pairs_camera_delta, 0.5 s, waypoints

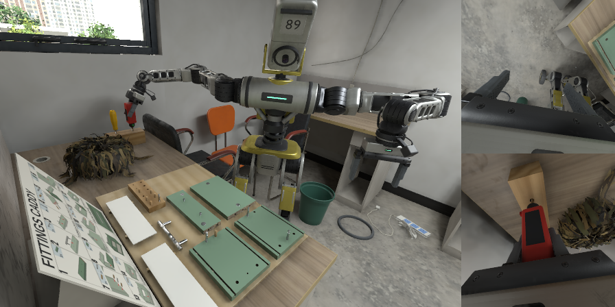R -543 -212 1213, -43 90 7, 65 36 -66, 42. L 433 78 695, -6 90 43, -97 -16 19, 110. Base. Camera 533, 6 -90 -43

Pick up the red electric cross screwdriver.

R: position x=+3 y=-41 z=-19 rotation rx=-0.2 ry=+0.1 rz=-0.2 grip=-10 | base forward=+0 left=+0 turn_left=+0.0
